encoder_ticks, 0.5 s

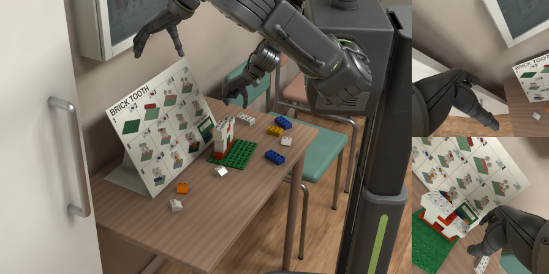R joints 20 90 -78 133 -2 -54 103, 301 -360 150, -4 -3 -100, 96 -27 -3, 32, tips 13 8 105, 13 70 105, 5 37 62, -8 34 56, -18 33 50. L joints 138 28 -115 116 90 -68 86, 472 53 518, 0 0 -100, -100 0 0, 81, tips 13 10 103, 18 -89 104, 3 -90 105, -11 -90 102, -24 -88 86. Torso joints 813. Base. Camera 258 1225 1058, 7 -83 -55, -100 -9 0
2274,3070,1164,3561,2024,1431,3221,32,13,8,105,13,70,105,5,37,62,-8,34,56,-18,33,50,3620,2371,734,3373,3073,1277,3025,81,13,10,103,18,-89,104,3,-90,105,-11,-90,102,-24,-88,86,813,0,0,2048

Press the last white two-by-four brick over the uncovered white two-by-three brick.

2203,2996,1315,3455,2245,1415,2814,32,13,8,105,13,70,105,5,37,62,-9,33,56,-18,33,50,3620,2371,734,3374,3072,1277,3026,81,13,10,103,18,-89,104,3,-90,105,-11,-90,102,-24,-88,86,813,0,0,2048
